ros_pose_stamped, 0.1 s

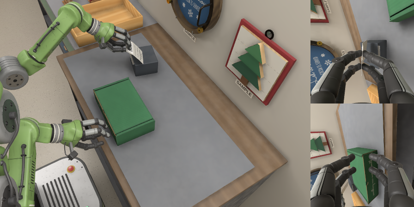R 317 -149 117, 81 -12 -57, -56 12 -82, 32, tips 19 -24 146, 18 24 147, -18 24 146, -18 -24 146. L 573 156 186, 71 -25 -66, -58 32 -75, 0, tips 18 6 146, 18 -6 147, -18 -7 146, -18 5 146. Base. Camera 225 -621 904, 33 51 -80, 86 -51 3
right_pose: {position: {x: 0.3169, y: -0.1489, z: 0.1167}, orientation: {x: -0.567, y: 0.682, z: -0.344, w: 0.310}}
right_gripper: {position: 0.0316}
right_thumb: {thumb_x: 0.0186, thumb_y: -0.0238, thumb_z: 0.1465}
right_index: {index_x: 0.0184, index_y: 0.0238, index_z: 0.1467}
right_middle: {middle_x: -0.0184, middle_y: 0.0241, middle_z: 0.1464}
right_ring: {ring_x: -0.0184, ring_y: -0.0237, ring_z: 0.1464}
left_pose: {position: {x: 0.5731, y: 0.1557, z: 0.1861}, orientation: {x: -0.483, y: 0.771, z: -0.325, w: 0.257}}
left_gripper: {position: 0.0000}
left_thumb: {thumb_x: 0.0183, thumb_y: 0.0056, thumb_z: 0.1456}
left_index: {index_x: 0.0184, index_y: -0.0062, index_z: 0.1468}
left_middle: {middle_x: -0.0184, middle_y: -0.0072, middle_z: 0.1457}
left_ring: {ring_x: -0.0184, ring_y: 0.0046, ring_z: 0.1456}
base: {forward: 0.0000, left: 0.0000, turn_left: 0.000}

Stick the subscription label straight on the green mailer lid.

right_pose: {position: {x: 0.3168, y: -0.1488, z: 0.1167}, orientation: {x: -0.567, y: 0.682, z: -0.344, w: 0.310}}
right_gripper: {position: 0.0317}
right_thumb: {thumb_x: 0.0186, thumb_y: -0.0238, thumb_z: 0.1471}
right_index: {index_x: 0.0184, index_y: 0.0240, index_z: 0.1467}
right_middle: {middle_x: -0.0184, middle_y: 0.0236, middle_z: 0.1470}
right_ring: {ring_x: -0.0184, ring_y: -0.0242, ring_z: 0.1471}
left_pose: {position: {x: 0.5532, y: 0.1216, z: 0.2017}, orientation: {x: -0.414, y: 0.835, z: -0.289, w: 0.219}}
left_thumb: {thumb_x: 0.0184, thumb_y: -0.0015, thumb_z: 0.1425}
left_index: {index_x: 0.0184, index_y: 0.0058, index_z: 0.1408}
left_middle: {middle_x: -0.0184, middle_y: 0.0044, middle_z: 0.1406}
left_ring: {ring_x: -0.0184, ring_y: -0.0057, ring_z: 0.1407}
base: {forward: 0.0000, left: 0.0001, turn_left: 0.000}
